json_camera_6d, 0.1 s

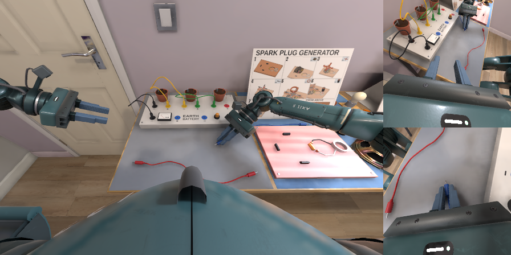R 122 52 518, -66 70 28, -47 -67 58, 10. L -279 -39 405, 80 18 57, 29 73 -63, 36. Base. Head 0 49. Camera 439, 0 -66 -75
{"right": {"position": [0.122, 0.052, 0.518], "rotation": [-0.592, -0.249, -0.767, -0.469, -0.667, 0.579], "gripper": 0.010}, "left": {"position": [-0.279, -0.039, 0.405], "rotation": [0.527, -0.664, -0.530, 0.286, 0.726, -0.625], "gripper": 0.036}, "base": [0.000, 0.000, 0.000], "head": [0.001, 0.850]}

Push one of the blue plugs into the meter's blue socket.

{"right": {"position": [0.122, 0.051, 0.516], "rotation": [-0.593, -0.248, -0.766, -0.469, -0.668, 0.578], "gripper": 0.000}, "left": {"position": [-0.279, -0.039, 0.405], "rotation": [0.527, -0.664, -0.529, 0.286, 0.726, -0.625], "gripper": 0.036}, "base": [0.000, 0.000, 0.000], "head": [0.001, 0.849]}
